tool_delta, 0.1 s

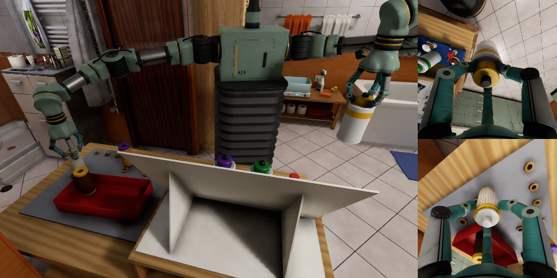R -570 523 698, 1 100 0, 96 0 27, 47, tips 0 -32 146, 27 16 146, -27 16 146. L 484 272 625, 0 100 1, 82 -1 57, 38, tips 0 25 145, 24 -15 146, -25 -13 146. Base. Camera 626, -1 55 83, 100 2 0

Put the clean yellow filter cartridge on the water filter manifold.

R501500503500500500479t500504500i496497500m505498500 L500500499500500500485t502473486i455522462m543516470 B500500500
